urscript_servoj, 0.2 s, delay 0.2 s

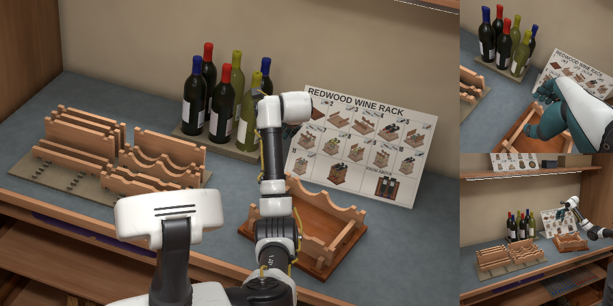R joints 62 29 77 13 -98 31, 612 -471 298, 16 18 -97, 77 -64 1, 56, tips 15 12 124, 21 82 125, 4 83 125, -12 83 122, -27 85 109. Torso joints 326. Base. Camera -564 193 1262, 72 -33 -61, -35 -93 10
servoj([1.0834, 0.5053, 1.3439, 0.2285, -1.7143, 0.5338])
rq_move(107)
set_thumb([0.015, 0.012, 0.124])
set_index([0.021, 0.082, 0.125])
set_middle([0.004, 0.083, 0.125])
set_ring([-0.012, 0.083, 0.122])
set_little([-0.027, 0.085, 0.109])
set_torso([0.326])
set_base([0.000, 0.000, 0.0000])

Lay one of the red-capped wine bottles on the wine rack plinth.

servoj([1.0842, 0.5044, 1.3431, 0.2269, -1.7148, 0.5334])
rq_move(106)
set_thumb([0.015, 0.011, 0.124])
set_index([0.021, 0.083, 0.125])
set_base([0.066, -0.030, -0.0020])
